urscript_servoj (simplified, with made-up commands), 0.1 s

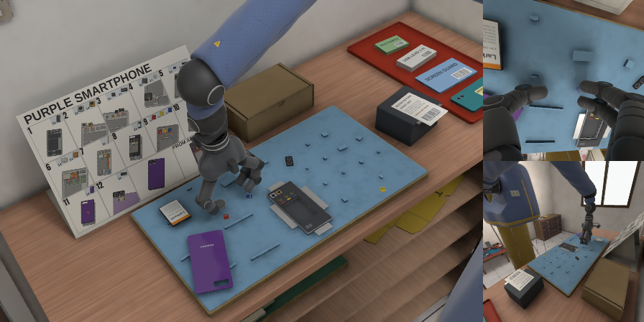R joints 103 2 -122 94 -67 11 -90, 719 85 44, 0 -15 -99, -1 -99 15, 50, tips 0 -37 161, 15 36 162, -15 36 162. Torso joints 703. Camera -46 645 1034, 58 -45 -68, -67 -74 -8
servoj([1.7965, 0.0350, -2.1290, 1.6367, -1.1627, 0.1840, -1.5637])
rq_move(171)
set_thumb([0.000, -0.037, 0.161])
set_index([0.015, 0.036, 0.162])
set_middle([-0.015, 0.036, 0.162])
set_torso([0.703])

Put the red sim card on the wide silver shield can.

servoj([1.7951, 0.0437, -2.1265, 1.6415, -1.1387, 0.1877, -1.5286])
rq_move(202)
set_thumb([0.000, -0.024, 0.159])
set_index([0.015, 0.024, 0.161])
set_middle([-0.015, 0.024, 0.161])
set_torso([0.702])
